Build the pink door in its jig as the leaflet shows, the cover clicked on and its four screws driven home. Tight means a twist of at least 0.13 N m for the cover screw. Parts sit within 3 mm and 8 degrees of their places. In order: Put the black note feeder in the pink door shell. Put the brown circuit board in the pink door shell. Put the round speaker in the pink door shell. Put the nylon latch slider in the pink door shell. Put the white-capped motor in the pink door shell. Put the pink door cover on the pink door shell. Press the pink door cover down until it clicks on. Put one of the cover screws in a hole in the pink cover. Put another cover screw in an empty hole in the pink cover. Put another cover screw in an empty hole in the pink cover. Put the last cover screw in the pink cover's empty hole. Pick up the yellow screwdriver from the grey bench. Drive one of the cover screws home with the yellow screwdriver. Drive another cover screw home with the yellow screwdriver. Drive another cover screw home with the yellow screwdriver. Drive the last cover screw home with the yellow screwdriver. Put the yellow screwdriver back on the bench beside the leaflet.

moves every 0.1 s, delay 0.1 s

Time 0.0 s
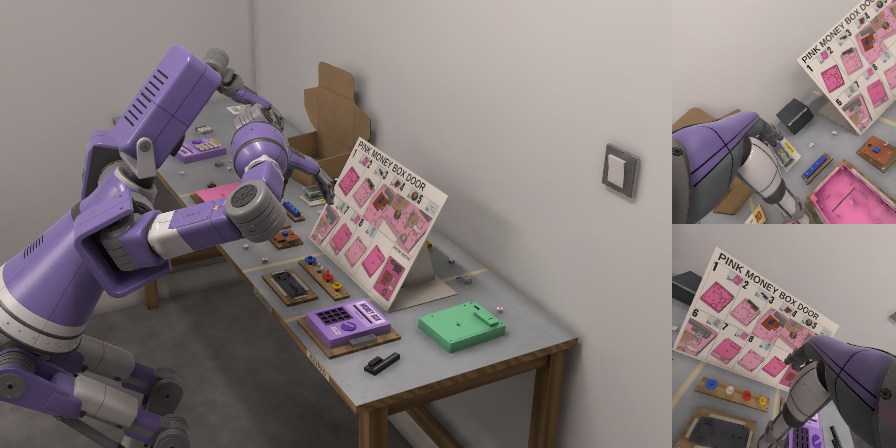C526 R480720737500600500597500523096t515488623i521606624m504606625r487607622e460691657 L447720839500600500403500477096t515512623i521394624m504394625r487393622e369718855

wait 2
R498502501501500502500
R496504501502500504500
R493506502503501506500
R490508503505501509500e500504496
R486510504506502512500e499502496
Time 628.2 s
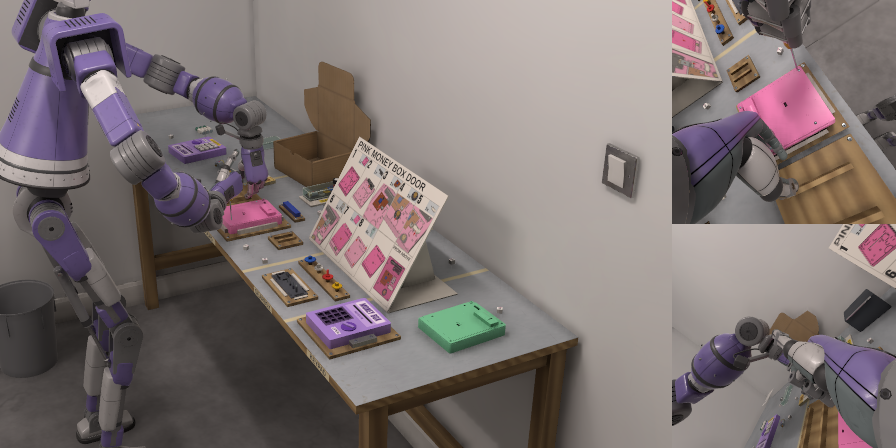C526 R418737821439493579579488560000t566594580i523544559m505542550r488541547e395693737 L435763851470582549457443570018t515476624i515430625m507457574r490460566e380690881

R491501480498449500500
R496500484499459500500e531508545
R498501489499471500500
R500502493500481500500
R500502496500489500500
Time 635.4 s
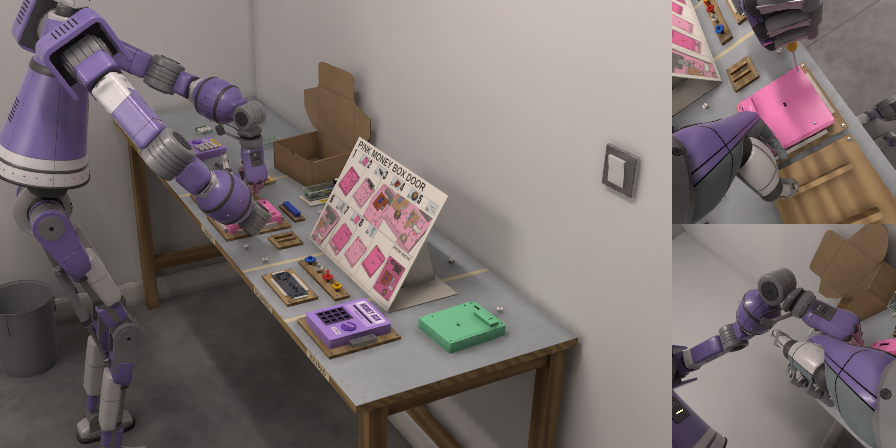C526 R414740816412496548548488587000t566594580i523544559m505542550r488541547e401696745 L435764851470582549457443570018t515476624i515430625m507457574r490460566e380690881

R506503513500537503500
R508503513501538503500
R511503511501539502500
R513504510501540502500
R514504508501540503500e468512491
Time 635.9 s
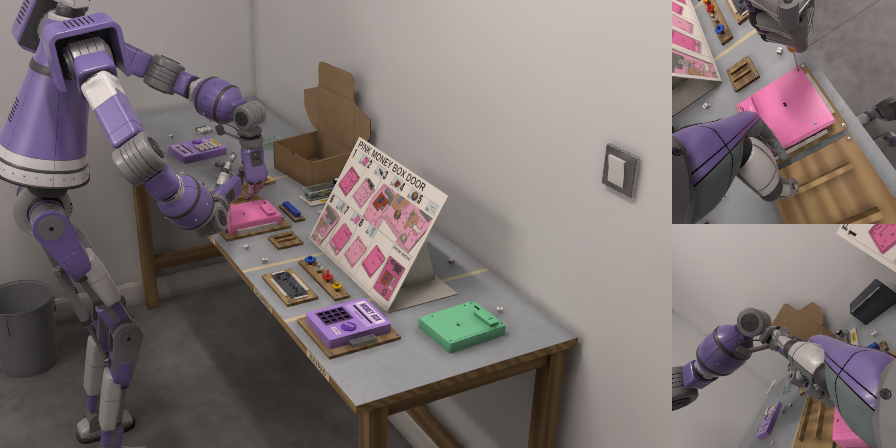C526 R421740824462495592592487537000t566594580i523544559m505542550r488541547e387695732 L435764851470582549457443570018t515476624i515430625m507457574r490460566e380690881

R515504506501539503500
R516504504501540502500
R516504502501539502500
R516504499502539502500
R517504497502541501500
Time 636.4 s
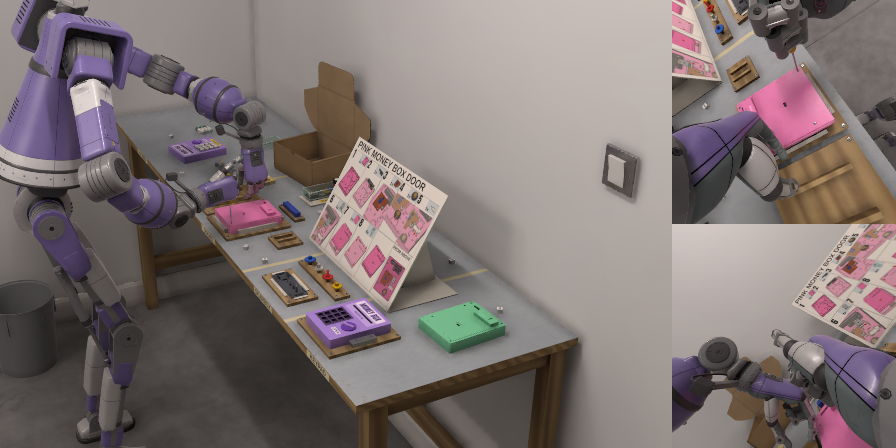C526 R432740826529494595595488470000t566594580i523544559m505542550r488541547e364709735 L435764851470582549457443570018t515476624i515430625m507457574r490460566e380690881

R516504494502543501500e446544550
R516504493502542501500e456540559
R515504491502541501500e467534566
R513504489502540501500e479527567
R509504489503534500500e496518554
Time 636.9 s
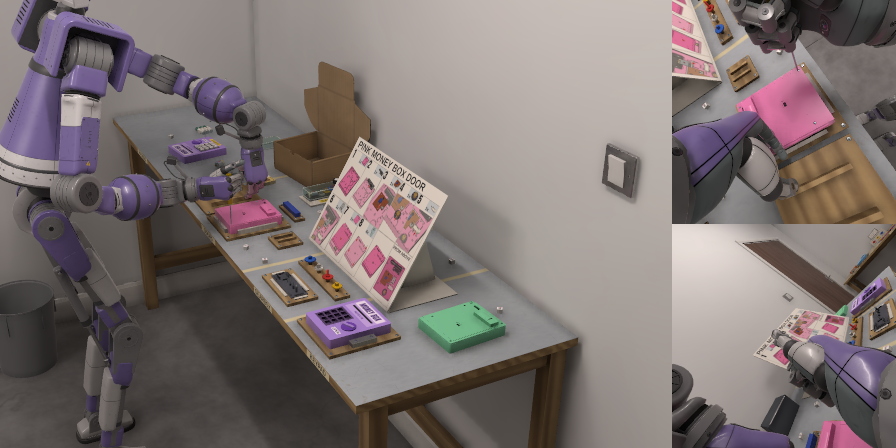C526 R441740821582495557556488418000t567594580i523544559m505542550r488541547e345725758 L435763851470582549457443570018t515476624i515430625m507457574r490460566e380690881

R507503491502527500500e510512537
R504500493502516499500e511506518
R501495495e505502505
R497493501502491499500e501495481
R494494508501475499500e505486455
